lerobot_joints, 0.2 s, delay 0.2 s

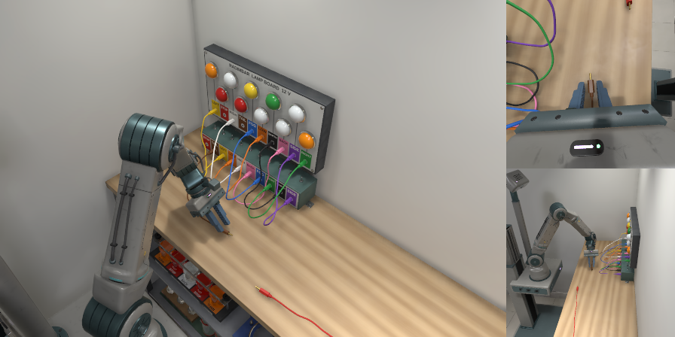R joints -15 26 20 120 -47 62 147, 446 100 32, 11 -56 -82, -98 -19 0, 22. Torso joints 453. Base. Camera -45 -487 960, 53 51 -68, 69 -72 1
{"j1.pos": -15.4, "j2.pos": 26.4, "j3.pos": 19.7, "j4.pos": 120.0, "j5.pos": -47.3, "j6.pos": 61.7, "j7.pos": 146.6, "grip.pos": 20, "t1.pos": 453.0, "forward.pos": 0.0, "left.pos": 0.0, "turn_left.pos": 0.0}

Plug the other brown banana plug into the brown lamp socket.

{"j1.pos": -16.2, "j2.pos": 28.3, "j3.pos": 19.0, "j4.pos": 120.4, "j5.pos": -48.6, "j6.pos": 60.3, "j7.pos": 148.5, "grip.pos": 20, "t1.pos": 453.0, "forward.pos": -0.1, "left.pos": 0.0, "turn_left.pos": 0.0}
